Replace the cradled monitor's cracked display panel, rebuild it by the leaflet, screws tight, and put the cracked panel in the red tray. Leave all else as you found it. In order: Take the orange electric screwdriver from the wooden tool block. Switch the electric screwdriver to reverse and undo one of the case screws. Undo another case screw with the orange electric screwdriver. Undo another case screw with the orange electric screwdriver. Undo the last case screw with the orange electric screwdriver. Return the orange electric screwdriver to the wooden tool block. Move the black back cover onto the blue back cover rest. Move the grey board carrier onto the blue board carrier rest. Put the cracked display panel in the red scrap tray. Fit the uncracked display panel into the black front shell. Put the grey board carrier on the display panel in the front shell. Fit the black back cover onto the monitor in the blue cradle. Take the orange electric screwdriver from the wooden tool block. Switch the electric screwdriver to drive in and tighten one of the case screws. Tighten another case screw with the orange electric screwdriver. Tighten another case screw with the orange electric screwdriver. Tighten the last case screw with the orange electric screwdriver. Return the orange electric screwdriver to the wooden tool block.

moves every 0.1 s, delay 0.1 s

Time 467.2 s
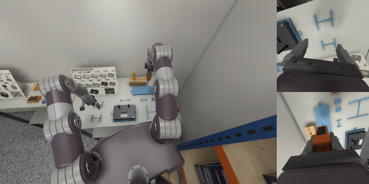C558 R523672408498600500504500400046e527577348 L403701341500600500406500534094e417584308

hold
B503500500
B513501500
B526503500
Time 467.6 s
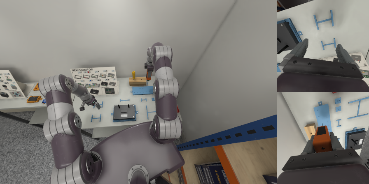C557 R523672408498600500504500400046e527577349 L403701342500600500406500534094e417584308

R497500503 B538505499
B545505499
B548505500
B544505500
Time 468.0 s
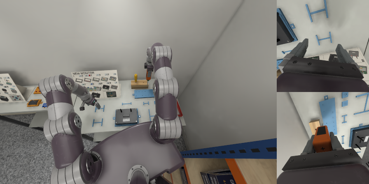C557 R522672409498600500504500400046e526578350 L403701342500600500406500534094e416584309

B535504499
B522503499
B509501500
hold
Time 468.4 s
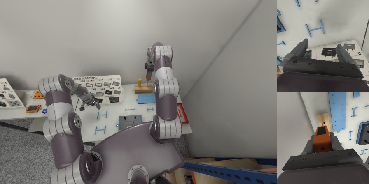C558 R523672406499600500504500400046e529577346 L404701340500600500406500534094e418583305

hold
hold
hold
hold
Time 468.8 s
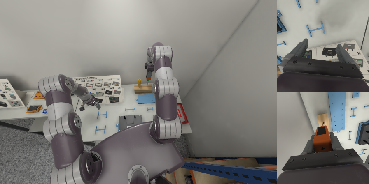C557 R522671408498600500504500400046e526577349 L403701342500600500406500534094e416584309

hold
hold
hold
hold
